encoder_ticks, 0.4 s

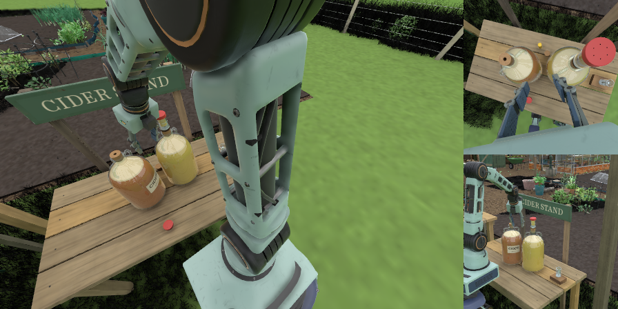R joints -6 5 4 116 6 40 -17, 492 102 365, 31 13 -94, 39 -92 0, 61. Torso joints 272. Base. Camera -18 90 784, 52 -37 -77, -58 -81 0
1981,2106,2095,3373,2119,2499,1855,61,272,0,0,2048

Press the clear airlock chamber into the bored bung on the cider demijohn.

2085,2110,2042,3442,2213,2455,1625,61,272,0,0,2048
